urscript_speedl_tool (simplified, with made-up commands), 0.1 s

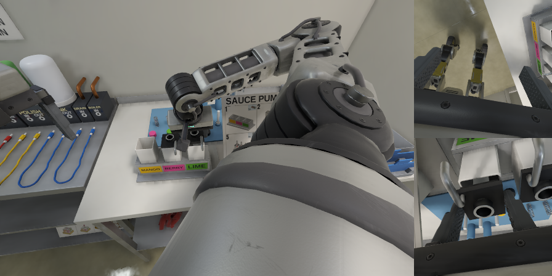R -38 376 382, 4 93 37, -99 8 -9, 55. L -272 207 162, 0 100 0, 49 0 87, 110. Base. Head -61 46. Camera 541, 0 72 70, 100 0 0

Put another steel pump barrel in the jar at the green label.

right: speedl(in_tool([0.019, 0.016, 0.004, 0.00, 0.00, 0.00]), a=5)
right: rq_move(150)
left: speedl(in_tool([0.000, 0.000, 0.000, 0.00, 0.00, 0.00]), a=5)
left: rq_move(0)
set_base([0.000, 0.000, 0.00])
set_head([0.00, 0.00])
